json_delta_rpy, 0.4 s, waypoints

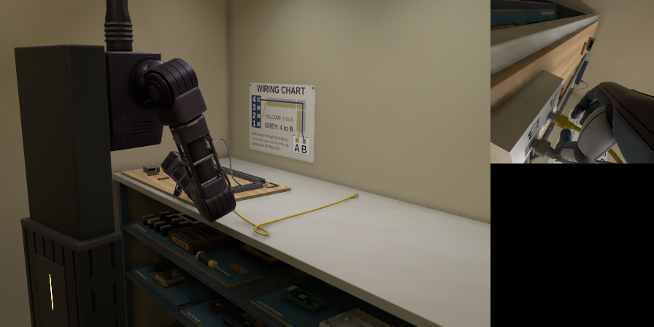R 437 130 921, 89 -19 -41, 21 98 0, 10, tips 17 23 91, 15 54 92, 6 36 63, -8 34 55, -18 32 50. Base. Camera -640 -1015 1287, 73 65 -20, 67 -75 0

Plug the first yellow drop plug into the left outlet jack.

{"arm": {"position": {"x": -1.9, "y": 0.2, "z": 1.9}, "rotation": {"roll": 0.0, "pitch": 0.0, "yaw": 0.1}, "grip": 0.10, "thumb": {"thumb_x": -3.7, "thumb_y": 2.4, "thumb_z": -1.1}, "index": {"index_x": -0.5, "index_y": 0.1, "index_z": -0.1}, "middle": {"middle_x": 0.0, "middle_y": 0.1, "middle_z": 0.2}, "ring": {"ring_x": -0.1, "ring_y": -0.1, "ring_z": 0.0}, "little": {"little_x": 0.7, "little_y": 0.3, "little_z": -0.1}}}
